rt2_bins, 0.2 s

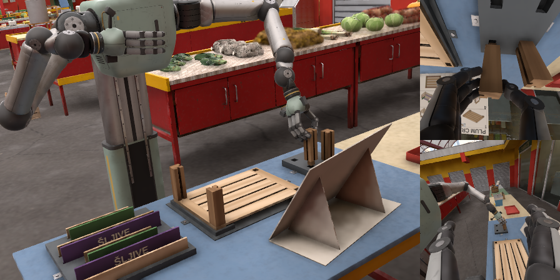R 408 -125 559, 4 100 -8, 100 -4 -8, 126, tips 0 -75 145, 23 74 147, 0 74 147, -23 74 147. L 528 419 135, 53 -3 -85, 6 100 0, 29, tips 0 25 144, 23 -22 147, 0 -21 147, -23 -22 146. Base. Camera 1642 -779 722, -78 53 -34, 59 80 -10

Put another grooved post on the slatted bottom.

0 128 128 128 128 128 128 0 128 128 128 128 128 128 128 128 128 128 128 128 131 122 146 128 128 114 226 128 128 128 128 128 128 128 128 128 128 128 128 128 128 128
